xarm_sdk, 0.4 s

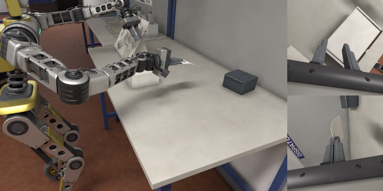R 660 -292 193, 97 15 -17, -16 -5 -99, 0. L 607 90 205, 28 -50 -82, -87 -49 0, 34. Base. Camera 211 -1020 528, 31 80 -52, 93 -36 -1
right.set_servo_cartesian([660.4, -292.3, 193.5, -99.6, -1.6, -81.0])
right.set_gripper_position(1)
left.set_servo_cartesian([607.3, 90.1, 205.3, 179.9, -34.8, -60.5])
left.set_gripper_position(265)
base.move(0.0, 0.0, 0.0)

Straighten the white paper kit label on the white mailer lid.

right.set_servo_cartesian([607.1, -202.4, 181.7, -101.3, -3.8, -83.9])
right.set_gripper_position(2)
left.set_servo_cartesian([606.3, 88.4, 186.1, 179.9, -35.0, -60.5])
left.set_gripper_position(0)
base.move(0.2, 0.0, 0.0)
